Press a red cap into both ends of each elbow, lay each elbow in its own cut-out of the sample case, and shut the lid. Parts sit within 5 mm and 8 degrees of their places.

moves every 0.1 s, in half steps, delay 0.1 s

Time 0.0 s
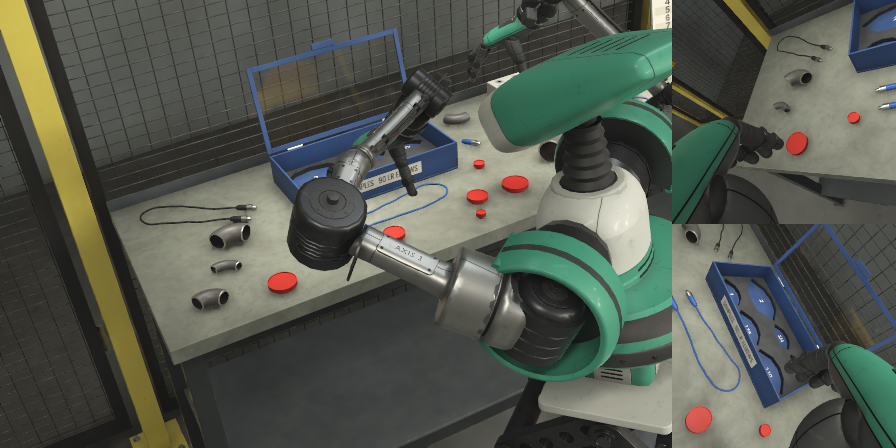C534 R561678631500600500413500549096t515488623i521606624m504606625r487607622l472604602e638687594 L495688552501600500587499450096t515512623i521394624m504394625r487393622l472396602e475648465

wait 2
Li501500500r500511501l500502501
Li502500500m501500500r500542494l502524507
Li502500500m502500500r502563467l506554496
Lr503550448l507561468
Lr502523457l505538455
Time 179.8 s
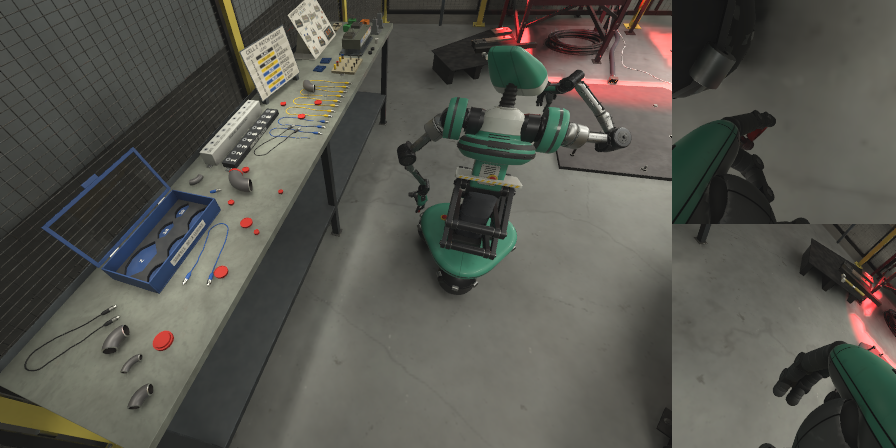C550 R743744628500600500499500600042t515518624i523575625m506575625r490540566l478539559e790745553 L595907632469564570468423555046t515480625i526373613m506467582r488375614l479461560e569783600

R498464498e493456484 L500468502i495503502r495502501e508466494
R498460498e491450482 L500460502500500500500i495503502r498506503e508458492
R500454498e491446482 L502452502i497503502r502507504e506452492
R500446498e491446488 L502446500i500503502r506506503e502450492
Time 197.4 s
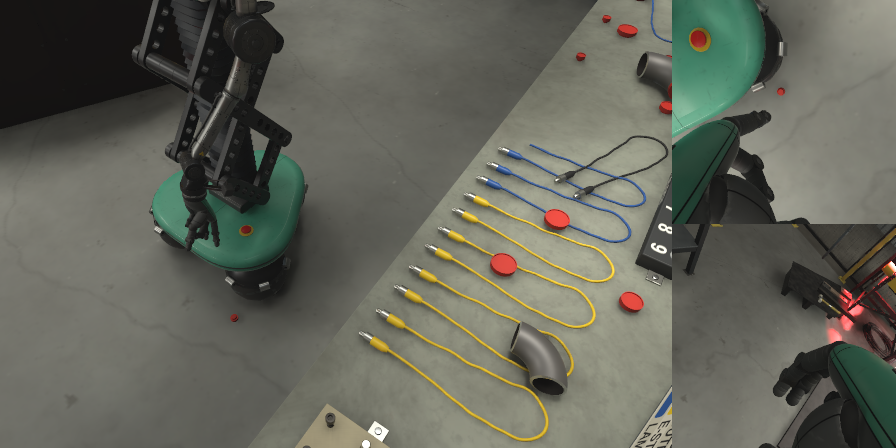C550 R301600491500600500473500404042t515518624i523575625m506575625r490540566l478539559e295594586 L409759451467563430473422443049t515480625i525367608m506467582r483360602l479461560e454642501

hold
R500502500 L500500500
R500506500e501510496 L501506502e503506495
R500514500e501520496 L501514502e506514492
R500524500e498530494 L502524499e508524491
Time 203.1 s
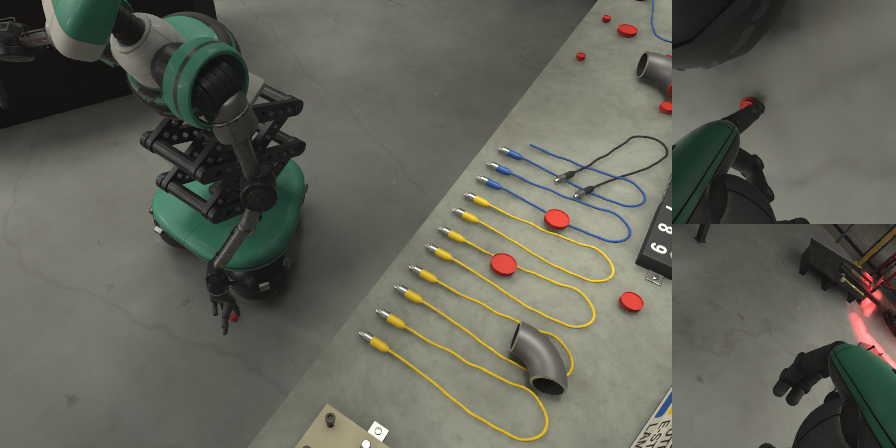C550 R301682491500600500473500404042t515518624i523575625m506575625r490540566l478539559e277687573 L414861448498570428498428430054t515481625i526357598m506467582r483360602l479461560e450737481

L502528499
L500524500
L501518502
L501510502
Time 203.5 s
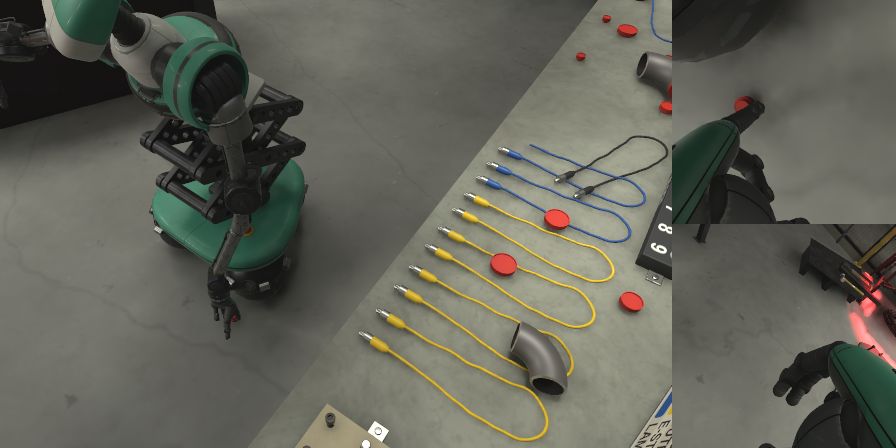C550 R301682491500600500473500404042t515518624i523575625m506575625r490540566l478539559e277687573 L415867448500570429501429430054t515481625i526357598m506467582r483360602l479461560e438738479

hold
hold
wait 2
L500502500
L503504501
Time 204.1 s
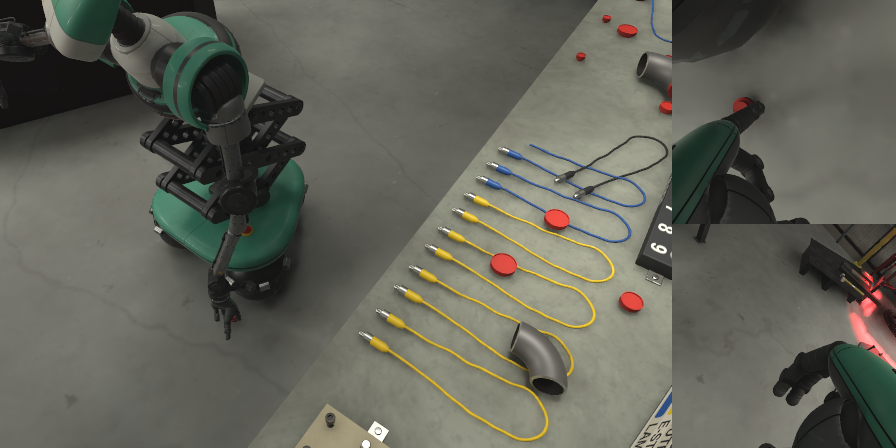C550 R301682491500600500473500404042t515518624i523575625m506575625r490540566l478539559e277687573 L415868448500570429501429430054t515481625i526357598m506467582r483360602l479461560e436738479

L501508502
L501510502
L501510502
L503508503
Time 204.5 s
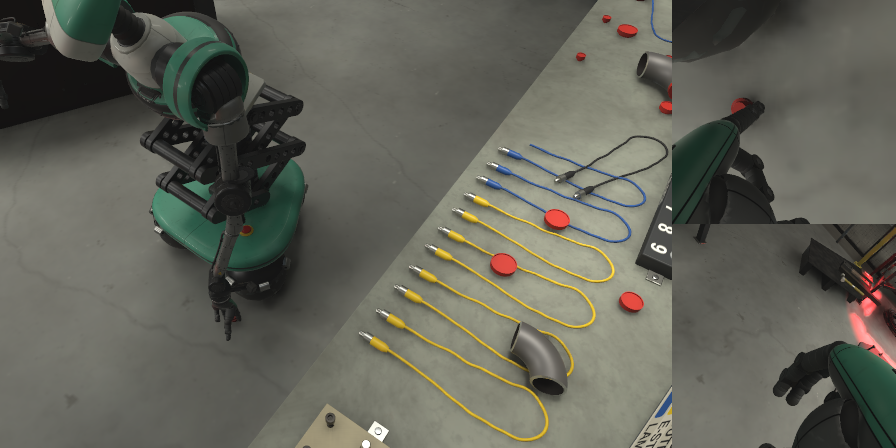C550 R301682491500600500473500404042t515518624i523575625m506575625r490540566l478539559e277687573 L415869448500570429501429430054t515481625i526357598m506467582r483360602l479461560e432738479

Le449494494
L500502500
Le472496497
L503500501499500498500
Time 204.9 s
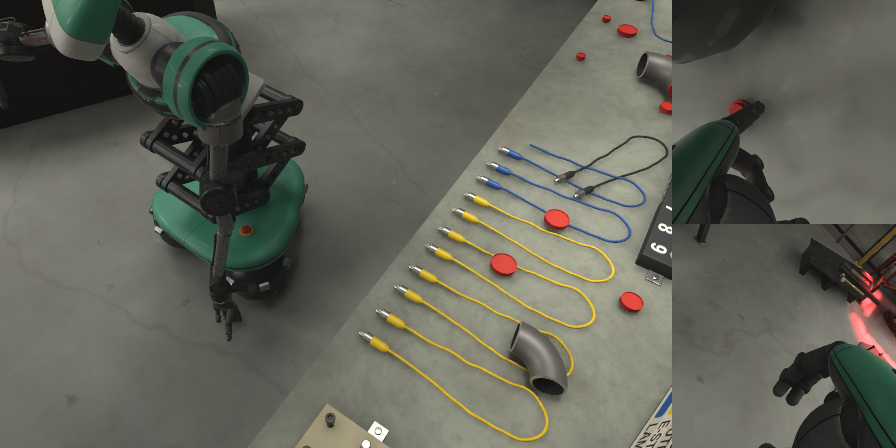C550 R301682491500600500473500404042t515518624i523575625m506575625r490540566l478539559e277687573 L415871448500570429501429430054t515481625i526357598m506467582r483360602l479461560e424737478

L499498498
hold
hold
L501500504e518504503
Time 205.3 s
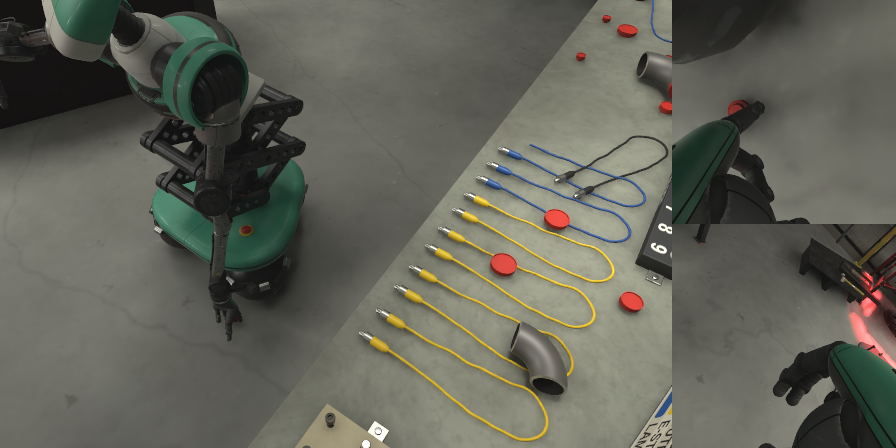C550 R301682491500600500473500404042t515518624i523575625m506575625r490540566l478539559e277687573 L415871448500570429500429430054t515481625i526357598m506467582r483360602l479461560e421737477

L500500506e525504506
L501500508e515502506
L499502509e499502504
L500502513e502502506
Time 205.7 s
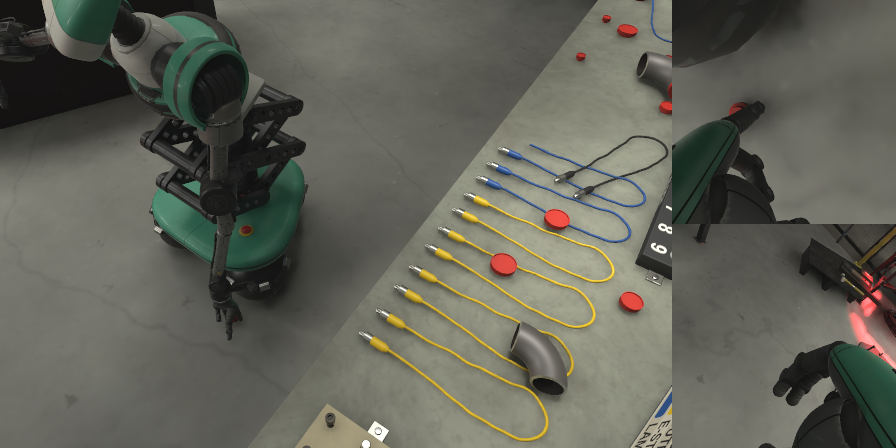C550 R301682491500600500473500404042t515518624i523575625m506575625r490540566l478539559e277687573 L415871450501570429500429430054t515481625i526357598m506467582r483360602l479461560e424738478

L499502515e509502508
L500500513e511502509
L499500511e509502508
L499500509e508500506
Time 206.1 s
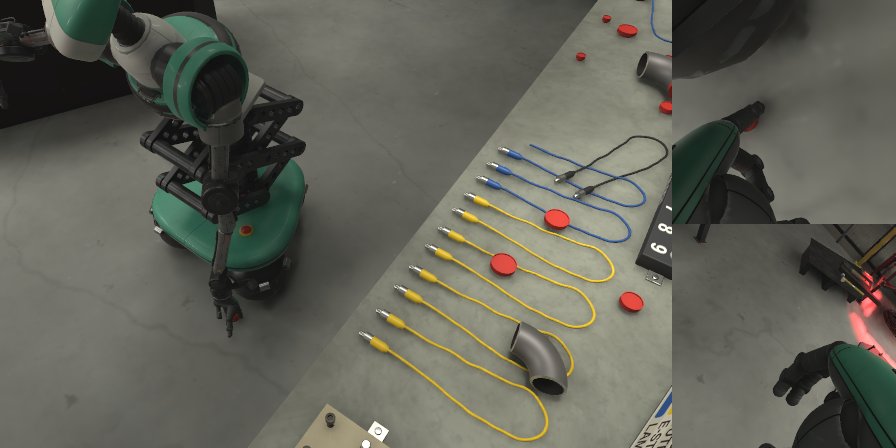C550 R301682491500600500473500404042t515518624i523575625m506575625r490540566l478539559e277687573 L415871452501570429500429430054t515481625i526357598m506467582r483360602l479461560e426738480

L501500508e510500505
Le507500502
hold
hold
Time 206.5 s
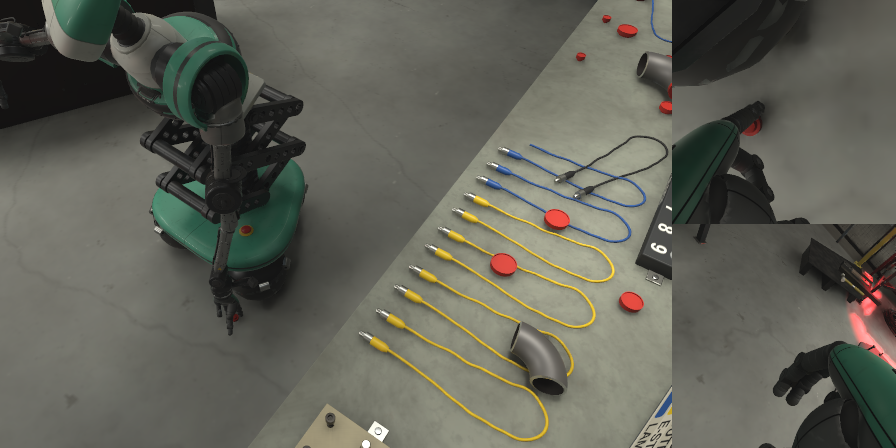C550 R301682491500600500473500404042t515518624i523575625m506575625r490540566l478539559e277687573 L415871454500570429500429430054t515481625i526357598m506467582r483360602l479461560e427738481

hold
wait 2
L501498497
hold
hold
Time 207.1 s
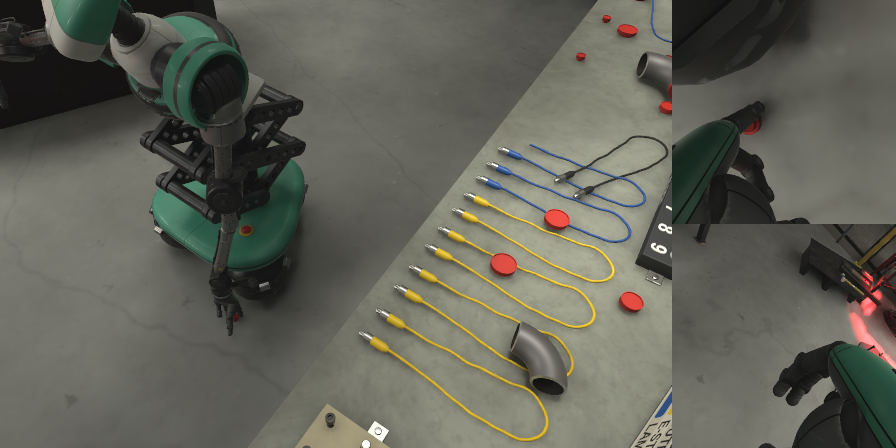C550 R301682491500600500473500404042t515518624i523575625m506575625r490540566l478539559e277687573 L415871453501570429500429430054t515481625i526357598m506467582r483360602l479461560e428739480

hold
Li499503503r501503503
hold
Li499503503r501503503
Lr501503503
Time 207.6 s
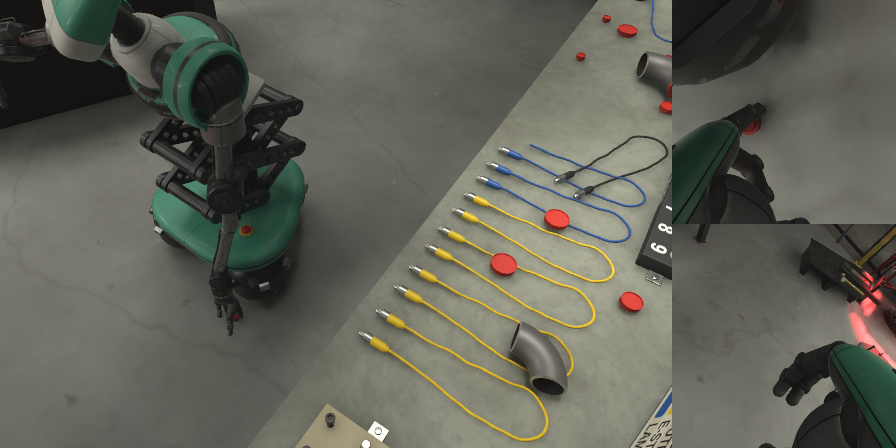C550 R301682491500600500473500404042t515518624i523575625m506575625r490540566l478539559e277687573 L415871453500570429500429430052t515481625i525360601m506467582r484362604l479461560e428739480

Lr500503503
L500500500i499501501r500503503
Lr500503503
Li500501501r500503503
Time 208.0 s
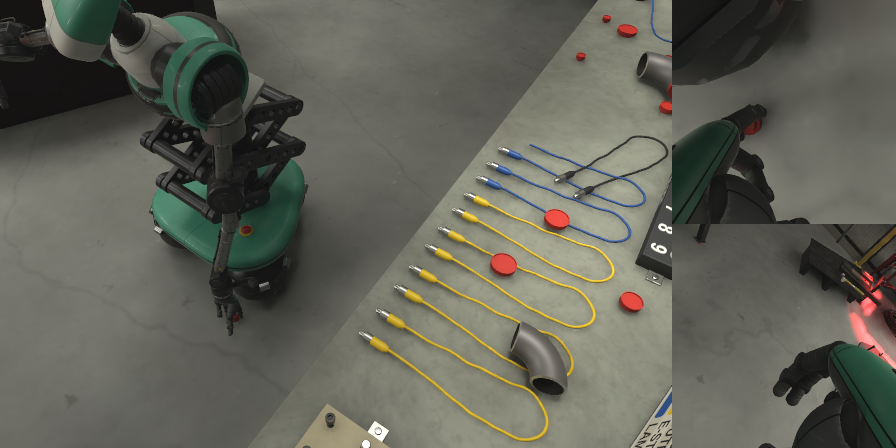C550 R301682491500600500473500404042t515518624i523575625m506575625r490540566l478539559e277687573 L415871453500570429500429430052t515481625i524361602m506467582r485366608l479461560e428739480

Li500501501r500503503
Li500501501
Li500501501r500501500
Li500501501r500499499
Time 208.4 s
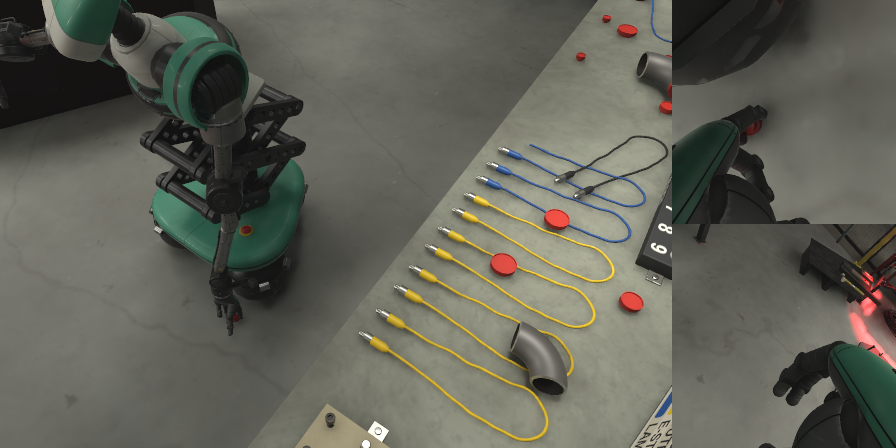C550 R301682491500600500473500404042t515518624i523575625m506575625r490540566l478539559e277687573 L415871453500570429500429430051t515481625i524362604m506467582r485369611l479461560e428739480

Li500501501r500499499
L500498500i500501501r501502501
L500492500i500501501r500502501
L500482500i500501501r500502501
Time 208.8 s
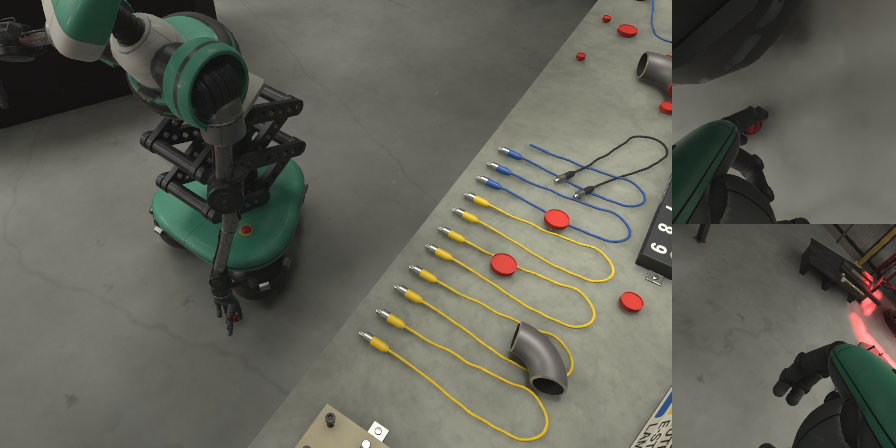C550 R301682491501600500473500404042t515518624i523575625m506575625r490540566l478539559e277687573 L415871453500570429500429430050t515481625i524364605m506467582r485370612l479461560e431739481

L501472496i500501501r500502501
L502462493i500501501r500503502
L501454491i500501501
L501448489i500501501r500502501e568486507
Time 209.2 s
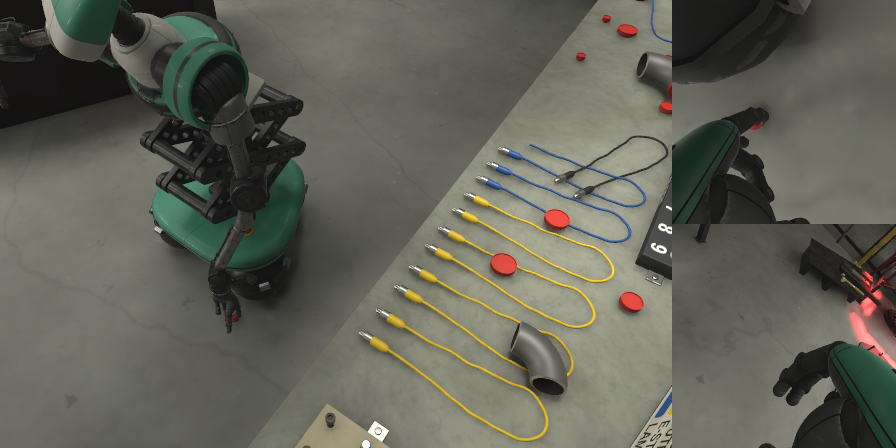C550 R301682491501600500473500404042t515518624i523575625m506575625r490540566l478539559e277687573 L415863452500571429500429429050t515481625i524365606m506467582r485373613l479461560e448737482

L501450489i500501501
L499462492i500501501
L500474494i500501501r500502501
L499486498i500501501
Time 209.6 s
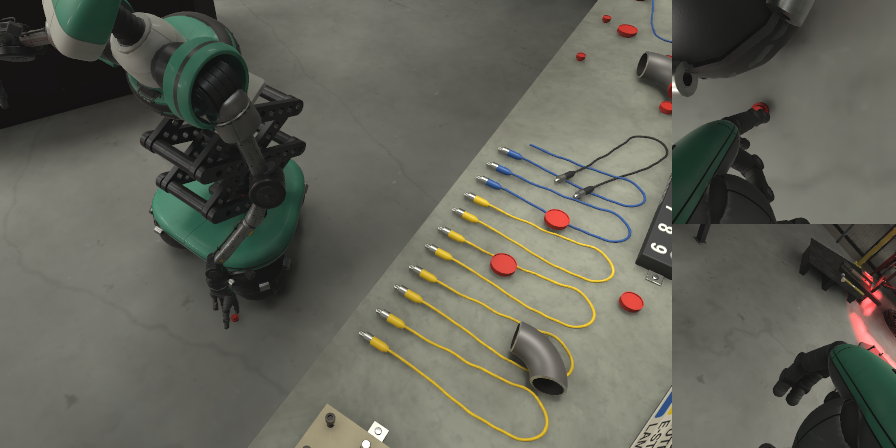C550 R301682491501600500473500404042t515518624i523575625m506575625r490540566l478539559e277687573 L415854451500571429500429429049t515480625i524366607m506467582r485374614l479461560e457735482

Li500501501
Li500501501
Li500501501
L504498499500498500500i500502502
L516484499500496500500i500503502
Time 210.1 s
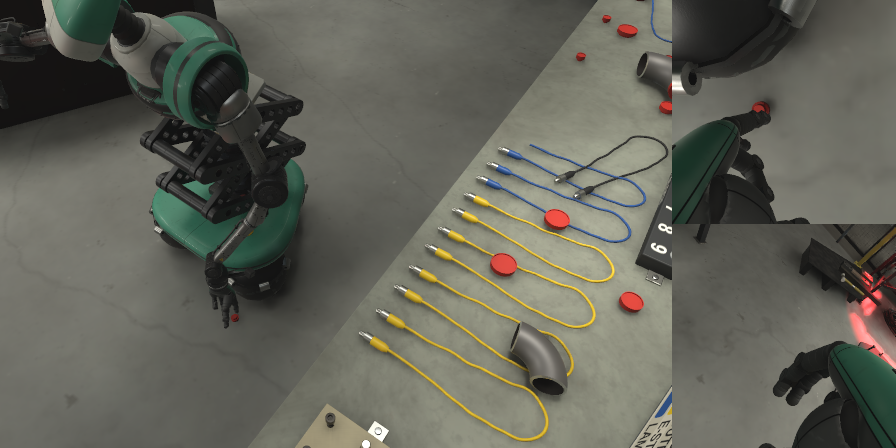C550 R301682491500600500473500404042t515518624i523575625m506575625r490540566l478539559e277687573 L415854451500570429500429430049t515480625i524367608m506467582r485376615l479461560e457734482

L536464501501492502500i500503503
L566436501501488502500i500503502
L589412500503482501500i500501501
L599400501503480501500i500501501
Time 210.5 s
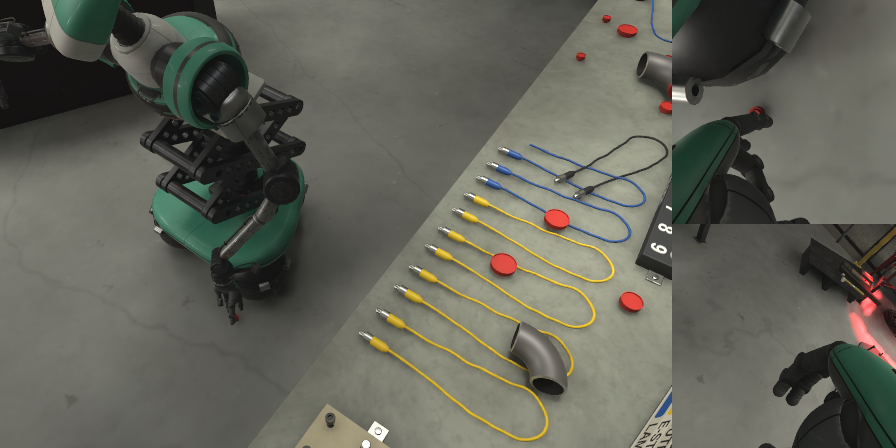C550 R301682491501600500473500404042t515518624i523575625m506575625r490540566l478539559e277687573 L426844451505571430506430429047t515480625i524371611m506467582r485376615l479461560e475726481

L604396501503480501500i500501501
L606396501501480502500i499503502
L603398499501480502500i499503502e580380473
L589410500501482502500i500503502
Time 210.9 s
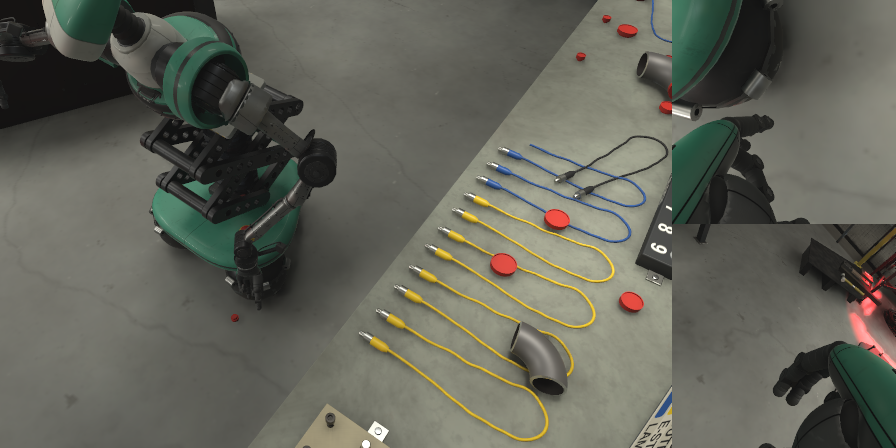C550 R301682491501600500473500404042t515518624i523575625m506575625r490540566l478539559e277687573 L448821451514573433518432429046t515481625i523373613m506467582r485376615l479461560e495702476

L578422499500484500500e537392452
L571430499500484500500
L561436501502486499500i500502501e515406461
Re500502500 L553442501502488499500e517424507
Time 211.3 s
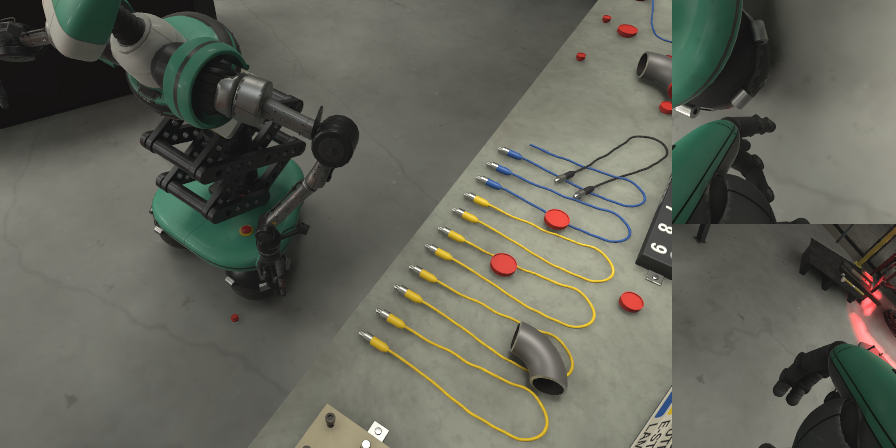C550 R301682491500600500473500404042t515518624i523575625m506575625r490540566l478539559e277687573 L464805452521575437527433430045t515481625i524376615m506467582r485376615l479461560e501679466

L553446501500490500500e525436555
L561444501500488500500i500501501e528452617
L566438501500488500500e520466668
L568434503500488500500e501478681
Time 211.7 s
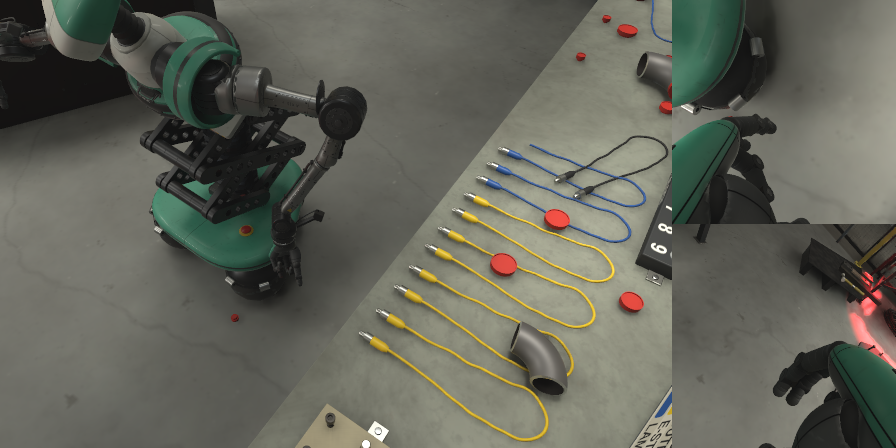C550 R301682491501600500473500404042t515518624i523575625m506575625r490540566l478539559e277687573 L474795452524576440532435431044t515481625i523377616m506467582r485376615l479461560e505670478

L571432504500486500500i499500500e481486664
L583418502502482499500i500499499e463490656
L599404501502480499500e452492640
L606396503503480501500e445506619
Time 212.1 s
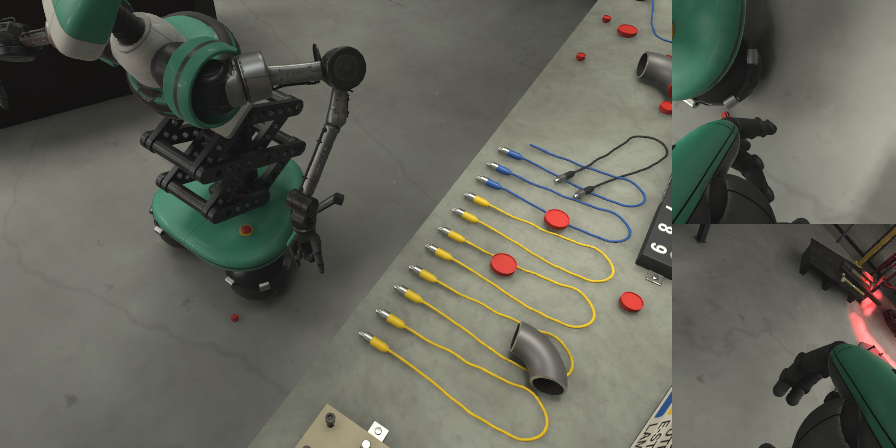C550 R301682491501600500473500404042t515518624i523575625m506575625r490540566l478539559e277687573 L489780452530577443539436434044t515481625i523378616m506467582r485376615l479461560e503665512

L609396504503478501500i500501501e444532597
L607396505503478501500e451552569
L605396505503478501500i500501501e468552538
L605396505502478499500i500499499e485546513
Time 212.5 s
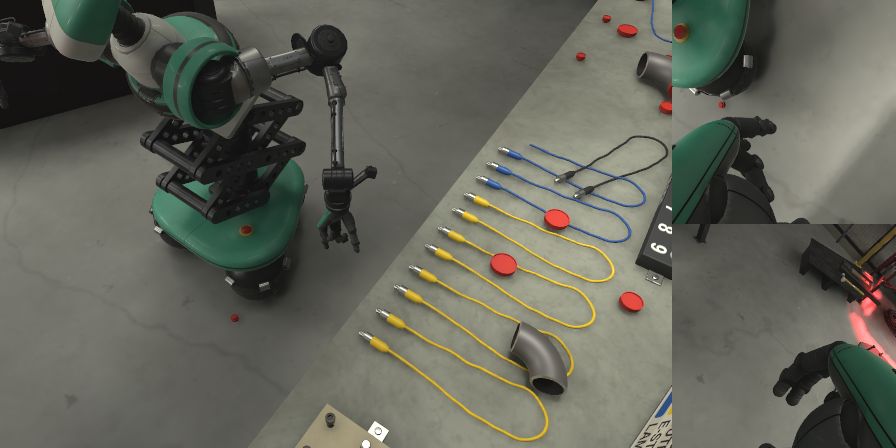C550 R301682491500600500473500404042t515518624i523575625m506575625r490540566l478539559e277688573 L512757452537578450549438439044t515481625i523378616m506467582r485376615l479461560e492670533

L603394506501476497500e498536494
L598390510500476494500e505516490
L590386512498476488500i500498499e508512487
L582380517496474480500i500498499e506496494
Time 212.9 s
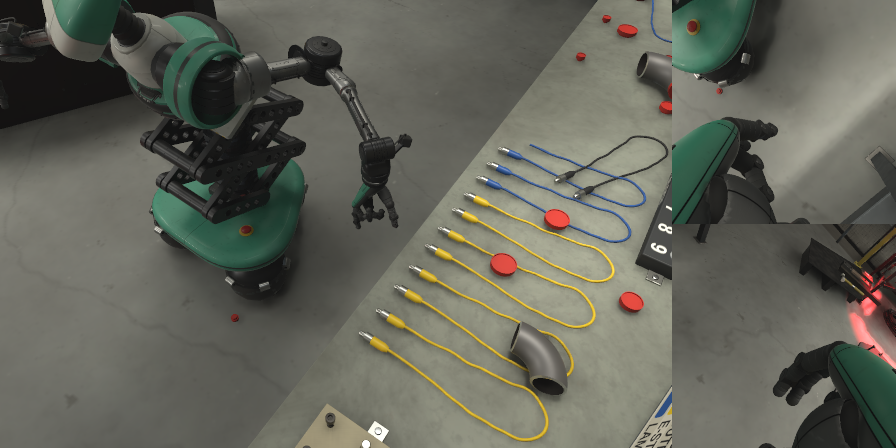C550 R301682491500600500473500404042t515518624i523575625m506575625r490540566l478539559e277688573 L533734453545578457558438447042t515481625i523380618m506467582r485376615l479461560e491677533

L573378524494474475500e503474501
L560374529493474466500i500499499e496486508
L551370532491472459500i500499499e492492513
L542370537488472451500e485500520
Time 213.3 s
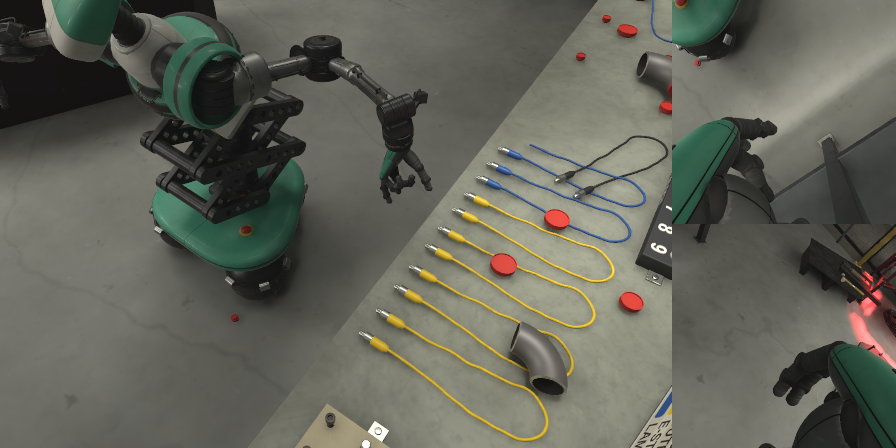C550 R301682491500600500473500404042t515518624i523575625m506575625r490540566l478539559e277687573 L550704458568564465552424462043t515481625i523379617m506467582r485376615l479461560e491674533

L533368542486472446500i500498499e482502523
L523370543485472442500i500498499e480504523
L518370547485472437500e481514519
L516372547485472435500i500499499e485518513
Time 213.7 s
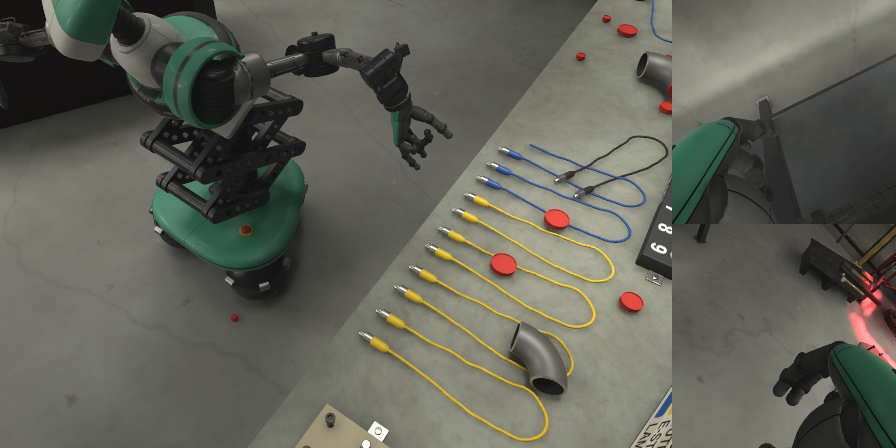C550 R301682491500600500473500404042t515518624i523575625m506575625r490540566l478539559e277687573 L557675467593529476524405479043t515481625i523379617m506467582r485376615l479461560e488675537

L518374547485474435500i500499499e491522505
L533378544486474439500e504518492
L551388540487476447500i500498499e518522473
L577406529489480461500i500498499e533520453
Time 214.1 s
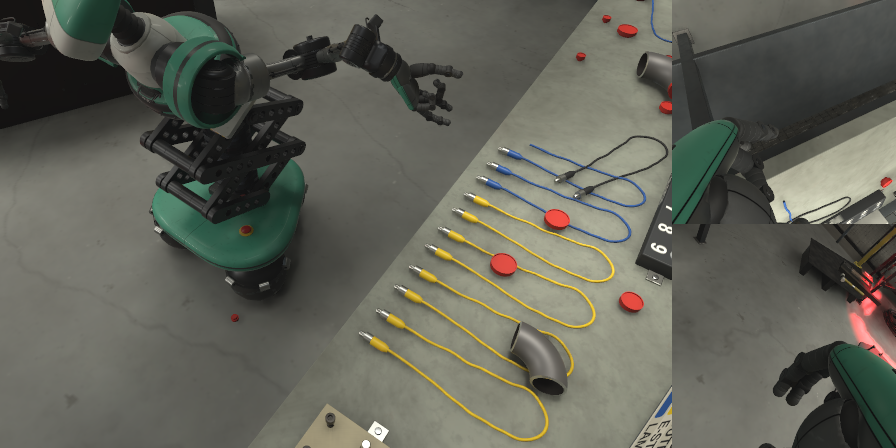C550 R301682491501600500473500404042t515518624i523575625m506575625r490540566l478539559e277687573 L563647476598484493483402490041t515481625i523382619m506467582r485376615l479461560e489679535

L600428522490484476500e538498449
L615454510493492492500i500499499e539470451
L621474504496496506500i500499499e538456449
L623492497497500516500e537450441
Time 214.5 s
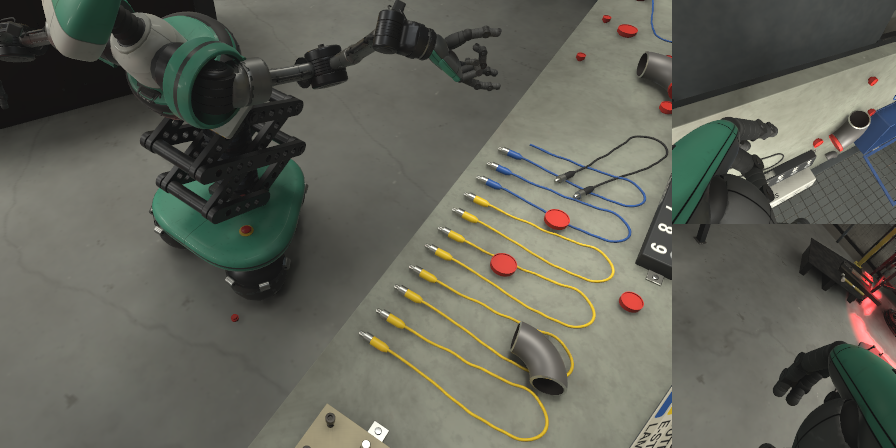C550 R301682491501600500473500404042t515518624i523575625m506575625r490540566l478539559e277687573 L581633479596471502471405495042t515481625i523380618m506467582r485376615l479461560e495677527

L622504493498504520500i500498499e536446431
L613514492499504522500i500498499
L599524494498504520500
L568538496500502513500i500499499
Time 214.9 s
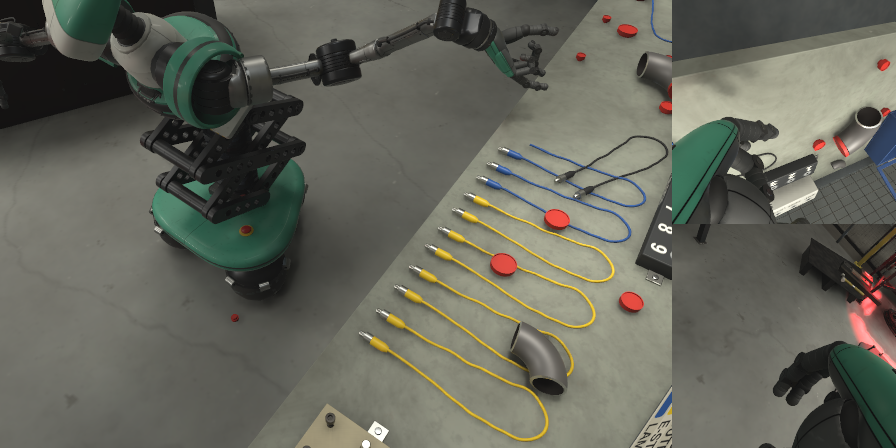C550 R301682491501600500473500404042t515518624i523575625m506575625r490540566l478539559e277687573 L607633478599484502484401496042t515481625i523381618m506467582r485376615l479461560e502665513

L542550499501502508500i500499499
L520554502
L507550502i500498499
L503538501i500498499
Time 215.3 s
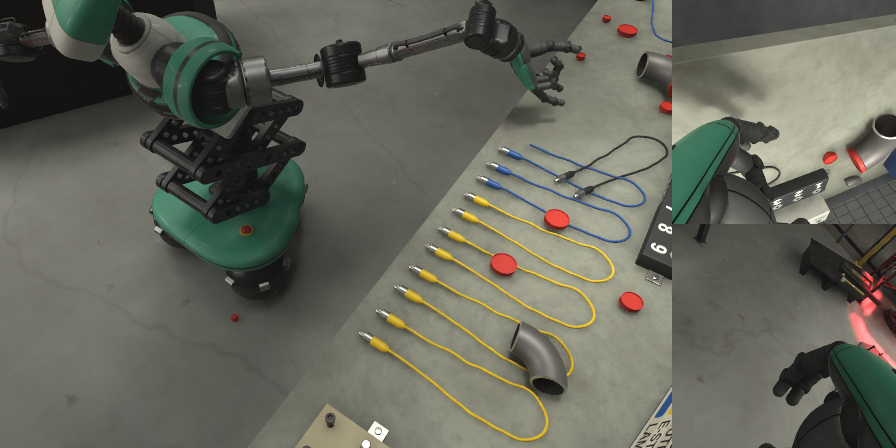C550 R301682491500600500473500404042t515518624i523575625m506575625r490540566l478539559e277687573 L618643477600491500491400497041t515481625i522384619m506467582r485376615l479461560e504663506

L501524502
L501512502i500499499
Li500499499
L500500500
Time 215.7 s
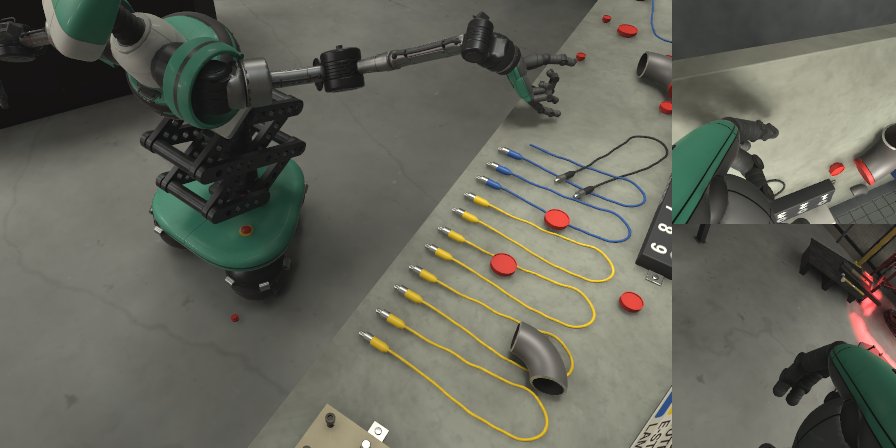C550 R301682491500600500473500404042t515518624i523575625m506575625r490540566l478539559e277687573 L618649477600491500491401497042t515481625i522382619m506467582r485376615l479461560e504667508

Li501497498
Li500499499
hold
L501498502i500501501
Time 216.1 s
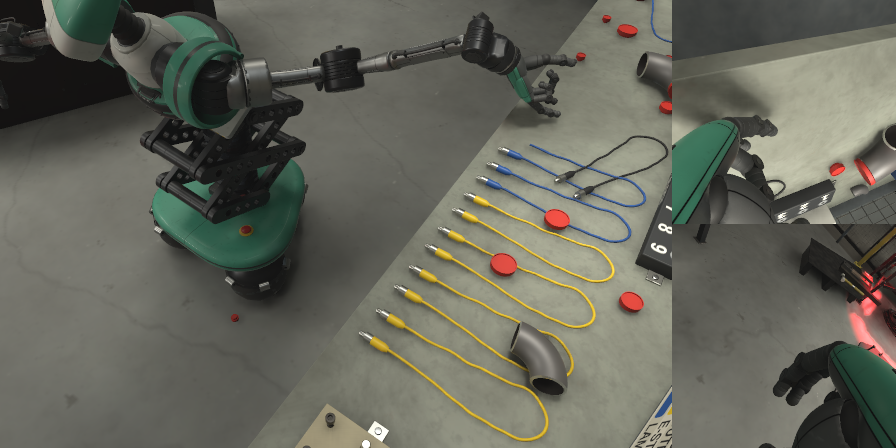C550 R301682491500600500473500404042t515518624i523575625m506575625r490540566l478539559e277687573 L618649477600491500491400497042t515481625i523380617m506467582r485376615l479461560e504667508

Li500501501
hold
L501500502i500499499
hold
Li500499500
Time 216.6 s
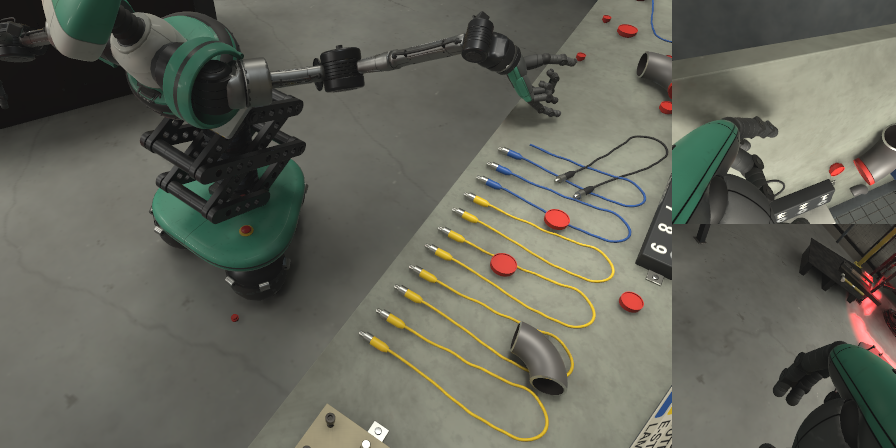C550 R301682491500600500473500404042t515518624i523575625m506575625r490540566l478539559e277687573 L618649477600491500491400497042t515480625i523381618m506467582r485376615l479461560e504667508

Li501497498r499496498
hold
Li501499499
Li501498499r500497498
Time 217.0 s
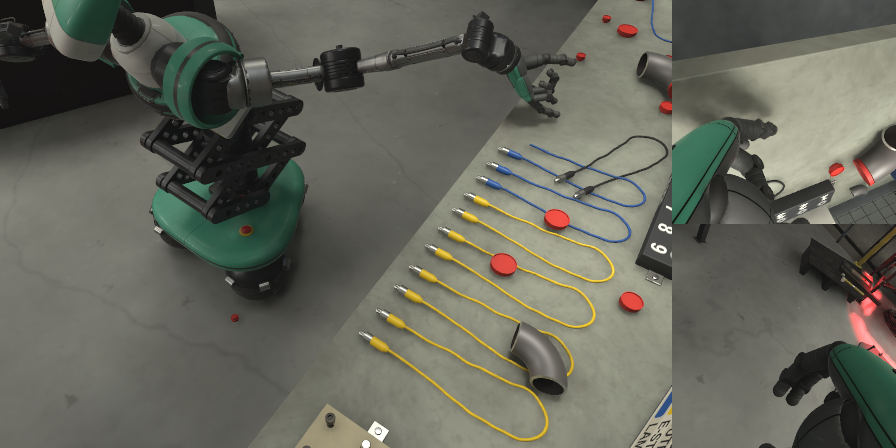C550 R301682491500600500473500404042t515518624i523575625m506575625r490540566l478539559e277687573 L618649477600491500491400497042t515480625i523380617m506467582r484373613l479461560e504667508

Li501498499r500497498
Lr500497498
Li500499499r500497497
Li500499499r500497497
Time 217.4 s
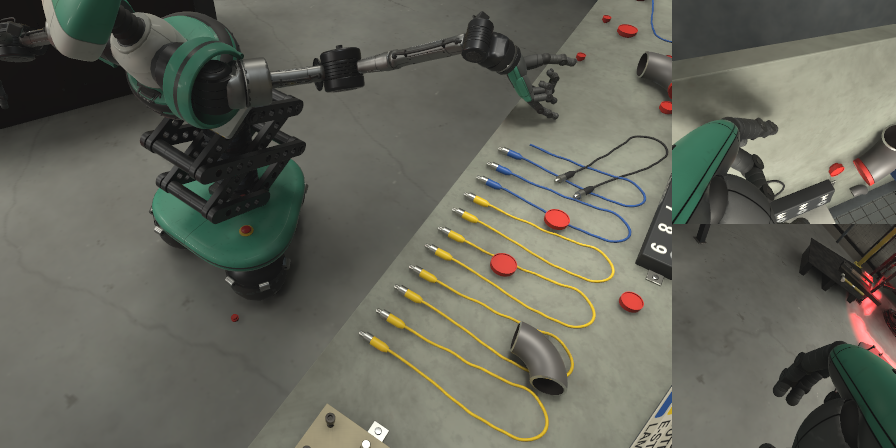C550 R301682491500600500473500404042t515518624i523575625m506575625r490540566l478539559e277687573 L618649477600491500491400497043t515481625i524379617m506467582r484369611l479461560e504667508

Lr499497497
Li500498499r499497497
Li500498499r499497497
Lr500497497
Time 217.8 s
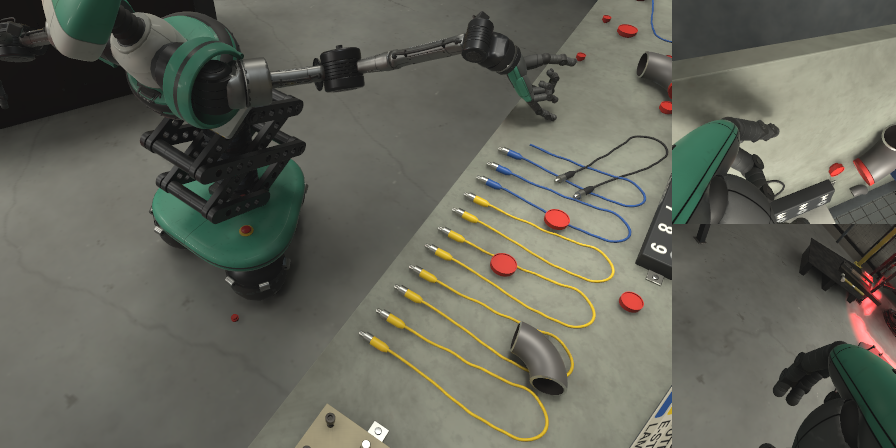C550 R301682491500600500473500404042t515518624i523575625m506575625r490540566l478539559e277687573 L618649477600491500491400497042t515480625i524380618m506467582r483365607l479461560e504667508

Li500499499
L500490500i500498499r500498498
L498476501
L490456501499500498500i500498499e502484493
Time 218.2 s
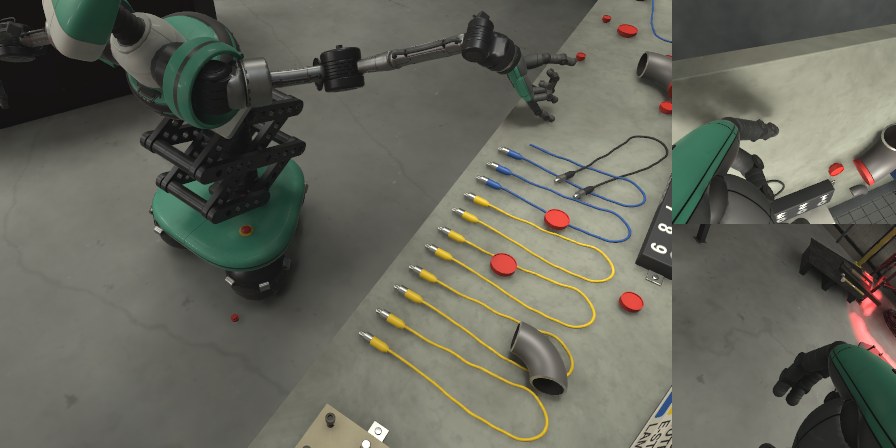C550 R301682491500600500473500404042t515518624i523575625m506575625r490540566l478539559e277687573 L618647477600491500491400497043t515481625i524380617m506467582r483362604l479461560e504665507

L475436502499498496500i500498499
L447432505501498489500i500498499
L413450510503496482500
L384472513501496478500i500498498e471554577
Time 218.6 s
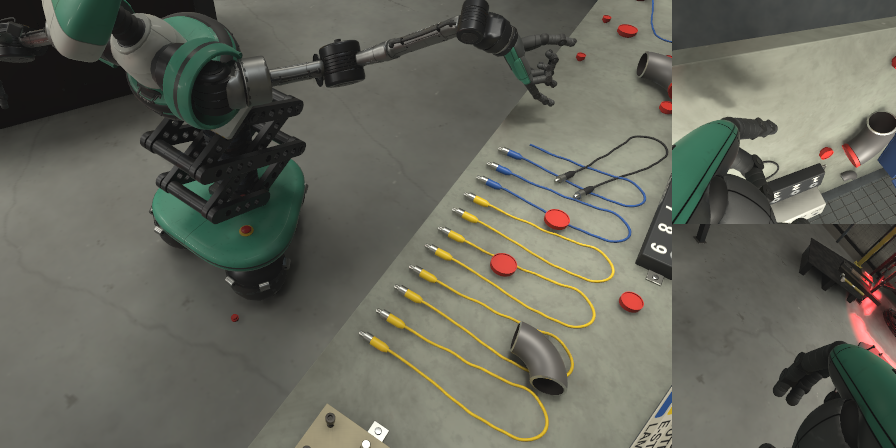C550 R301682491500600500473500404042t515518624i523575625m506575625r490540566l478539559e277688573 L609635478599485501485401496044t515481625i524377616m506467582r483362603l479461560e502665514

L367492511501496477500i500498498e463566578
L357510507504498480500e456566571
L358532499506502492500i501495497e456558559
L372558490507508508500i501495496e460548545
